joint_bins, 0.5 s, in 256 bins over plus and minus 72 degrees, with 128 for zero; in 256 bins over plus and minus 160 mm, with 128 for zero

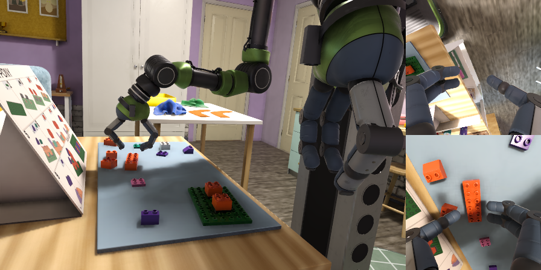R joints -15 -2 100 -19 -60 -151, 525 -139 54, 0 0 -100, -98 17 0, 42, tips 0 -30 129, 12 29 130, -12 29 130. L joints 33 -3 123 -19 -84 -153, 416 471 191, 1 1 -100, 43 90 1, 43, tips 0 31 129, 12 -30 131, -12 -30 130. Torso joints 652. Base. Camera 617 661 278, -35 -91 -21, -94 34 7

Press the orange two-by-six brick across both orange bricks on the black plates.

129 128 118 127 138 131 58 128 131 128 128 124 128 128 124 128 128 128 128 128 128 128 87 128 128 128 128 128 128 128 128 128 128 128 128 128
